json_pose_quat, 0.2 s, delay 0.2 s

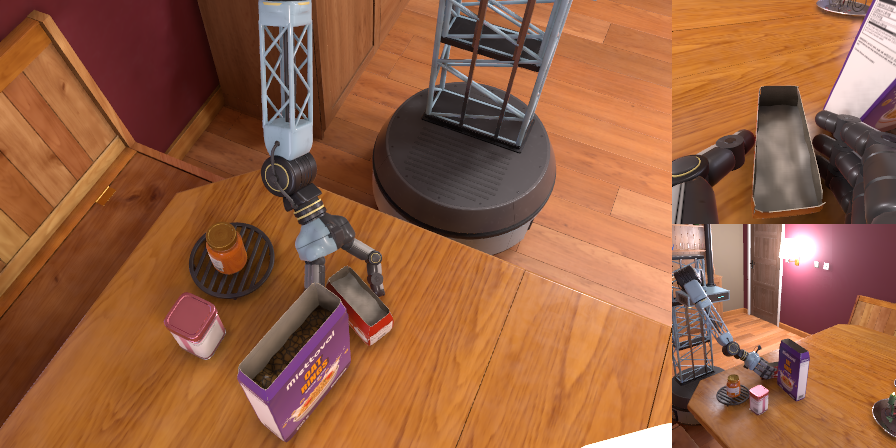R 884 27 829, 44 71 -55, 85 -52 1, 69, tips 0 -47 176, 30 44 178, 0 45 178, -30 44 178. Camera 1348 265 1962, -45 -26 -85, -45 89 -4
{"arm": {"position": [0.884, 0.027, 0.829], "rotation": [0.228, -0.767, -0.433, -0.415], "gripper": 0.069, "thumb": [0.000, -0.047, 0.176], "index": [0.030, 0.044, 0.178], "middle": [0.000, 0.045, 0.178], "ring": [-0.030, 0.044, 0.178]}}

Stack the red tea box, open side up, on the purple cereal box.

{"arm": {"position": [0.884, 0.026, 0.829], "gripper": 0.061, "index": [0.030, 0.036, 0.178], "middle": [0.000, 0.037, 0.178], "ring": [-0.030, 0.043, 0.178]}}
